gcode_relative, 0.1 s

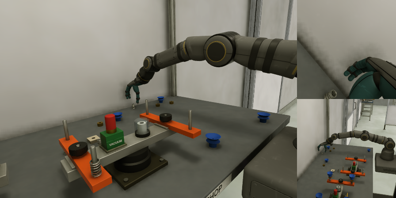R 757 48 52, 17 2 -99, 98 9 17, 59, tips 13 3 104, 18 75 105, 3 74 105. Base. Camera 58 506 247, 76 -61 -23, -63 -77 -6

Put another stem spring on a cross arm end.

G91 G1 X0.2 Y0.2 Z-7.4 A0.0 B0.0 C0.0 S37.5
M100 (thumb) 0.0 2.4 0.1
M100 (index) 0.0 -2.4 0.0
M100 (middle) 0.0 -3.0 0.0
